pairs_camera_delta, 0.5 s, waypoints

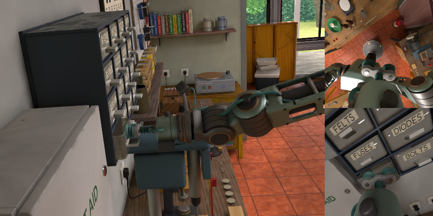R -72 49 780, -100 6 6, 5 -7 100, 0. L 497 -32 493, 8 94 32, -67 -19 72, 40. Camera 1700, -8 -94 -32

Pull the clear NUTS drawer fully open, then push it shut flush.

R: position x=+32 y=-3 z=-3 rotation rx=+0.0 ry=-0.1 rz=+0.2 | L: position x=+0 y=+0 z=+0
